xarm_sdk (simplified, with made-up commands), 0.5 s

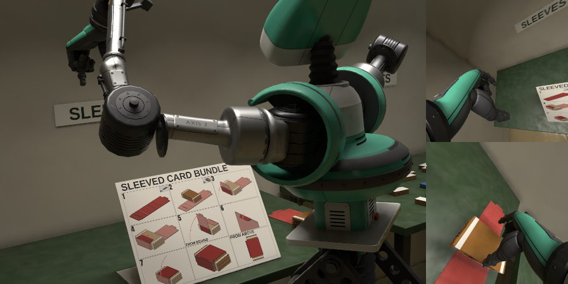R 209 -493 66, -5 -16 -99, 93 -38 1, 67, tips 15 -9 124, 15 103 125, 6 44 74, -10 40 66, -22 39 60. L 495 199 539, 5 -4 -100, -99 15 -6, 50, tips 15 0 125, 15 -87 125, 6 -43 75, -10 -40 66, -21 -39 59. Base. Camera -312 1149 634, 46 -86 -20, -88 -47 -4
right.set_servo_cartesian([209.1, -493.3, 65.6, 179.5, 9.6, 67.7])
right.set_gripper_position(595)
right.move_thumb(15.1, -9.0, 124.0)
right.move_index(15.4, 102.7, 124.5)
right.move_middle(6.0, 43.7, 74.2)
right.move_ring(-9.9, 40.3, 65.8)
right.move_little(-21.7, 39.3, 59.7)
left.set_servo_cartesian([494.7, 198.5, 538.9, -176.8, -1.8, -98.6])
left.set_gripper_position(443)
left.move_thumb(15.3, -0.3, 124.8)
left.move_index(15.2, -87.4, 125.4)
left.move_middle(6.1, -43.3, 74.5)
left.move_ring(-9.7, -40.3, 66.0)
left.move_little(-21.3, -39.2, 59.4)
base.move(0.0, 0.0, 0.0)

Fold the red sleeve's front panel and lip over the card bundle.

right.set_servo_cartesian([243.2, -508.9, 89.1, 179.8, 3.7, 73.5])
right.set_gripper_position(598)
right.move_thumb(15.1, -9.1, 123.9)
right.move_index(15.7, 103.0, 124.7)
right.move_middle(6.0, 43.7, 73.7)
right.move_ring(-9.9, 40.3, 66.3)
right.move_little(-21.5, 39.3, 59.8)
left.set_servo_cartesian([474.0, 165.3, 474.4, -168.6, -4.2, -117.8])
left.set_gripper_position(277)
left.move_thumb(15.3, -11.0, 124.8)
left.move_index(15.2, -76.4, 125.5)
left.move_middle(6.0, -43.2, 73.9)
left.move_ring(-9.7, -40.5, 65.9)
left.move_little(-21.1, -39.1, 59.3)
base.move(-0.1, 0.1, 0.0)
